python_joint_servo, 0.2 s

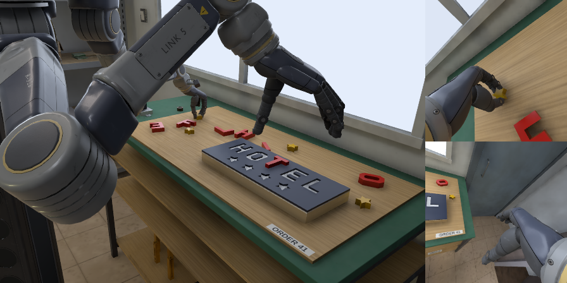R joints 55 73 -60 107 55 -90 41, 522 -238 333, 7 7 -99, 100 -4 7, 96, tips 15 -12 123, 21 106 124, 4 106 125, -13 107 122, -28 104 102. L joints 80 41 -22 51 29 -55 -25, 337 726 31, 1 0 -100, -73 -69 -1, 15, tips 15 -27 125, 24 -57 126, 7 -57 126, -10 -40 62, -21 -40 56. Torso joints 700. Base. Camera 384 -779 533, 1 92 -39, 100 0 1
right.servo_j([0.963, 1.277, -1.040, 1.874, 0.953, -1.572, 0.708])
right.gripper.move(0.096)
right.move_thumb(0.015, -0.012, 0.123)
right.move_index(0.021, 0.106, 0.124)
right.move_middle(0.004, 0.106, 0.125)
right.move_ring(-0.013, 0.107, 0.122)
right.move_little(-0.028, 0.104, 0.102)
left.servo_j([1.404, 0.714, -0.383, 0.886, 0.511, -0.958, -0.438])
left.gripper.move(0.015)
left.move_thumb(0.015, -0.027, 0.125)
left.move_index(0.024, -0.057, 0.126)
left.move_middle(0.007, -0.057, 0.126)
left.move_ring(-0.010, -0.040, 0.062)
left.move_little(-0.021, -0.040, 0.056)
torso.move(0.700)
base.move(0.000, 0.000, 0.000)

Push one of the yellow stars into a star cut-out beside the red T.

left.servo_j([1.417, 0.714, -0.398, 0.945, 0.508, -1.009, -0.415])
left.gripper.move(0.000)
left.move_thumb(0.016, -0.044, 0.121)
left.move_index(0.022, -0.048, 0.123)
left.move_middle(0.006, -0.048, 0.122)
left.move_ring(-0.010, -0.040, 0.059)
left.move_little(-0.020, -0.040, 0.054)
